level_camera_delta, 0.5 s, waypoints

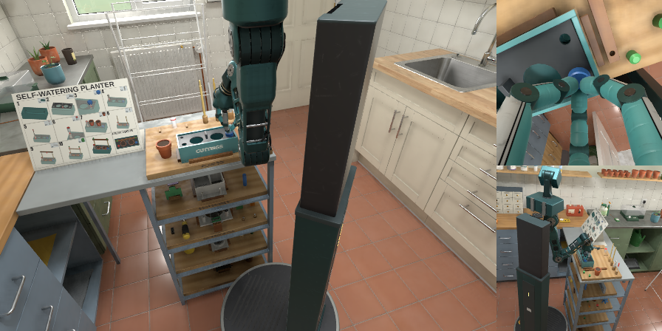R -98 539 948, 0 100 1, 81 0 -59, 3, tips 0 -10 151, 9 5 151, -8 5 151. Base. Camera 661, -3 61 79, 100 4 0

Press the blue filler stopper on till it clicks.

R500509500500500500497t500506497i492495495m508496495 B500500500
